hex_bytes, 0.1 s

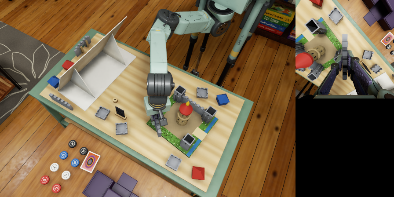R 29 791 342, -1 100 0, -97 -1 -25, 11. Base. Camera 985, 0 88 48, 100 0 0

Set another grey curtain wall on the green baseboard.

85A7507D2806806663FF3800800800
